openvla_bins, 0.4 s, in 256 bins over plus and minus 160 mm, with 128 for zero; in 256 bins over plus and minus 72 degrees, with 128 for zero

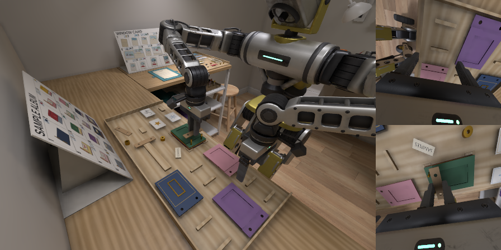R 21 19 651, -2 80 59, -61 -48 63, 20. L 189 131 520, -2 80 60, -78 36 -51, 90. Base. Camera 472, 2 -80 -59

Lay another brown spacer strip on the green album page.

129 129 128 128 127 128 40 128 128 128 128 128 128 209 128 128 128
